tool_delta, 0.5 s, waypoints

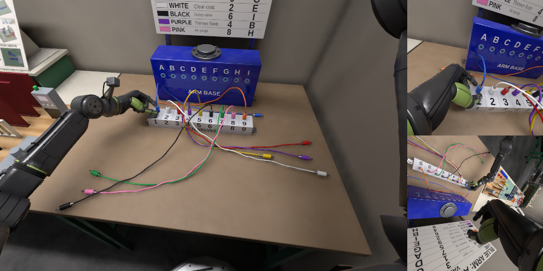R 74 31 549, -10 60 80, -68 54 -49, 15, tips 15 26 124, 15 68 125, 6 44 74, -10 40 66, -21 39 60. L -179 446 523, 75 65 11, 15 0 -99, 11, tips 15 -29 124, 15 -66 125, 7 -44 73, -10 -40 65, -22 -40 59. Base. Head -8 49. Camera 505, 0 75 66, 100 0 0

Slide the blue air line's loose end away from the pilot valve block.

R503500503501501503499t500500500i500499500m500500500r500500500l500500500 L501501494500500500503t500503500i500498500m500500501r500500500l500500500 B500500500
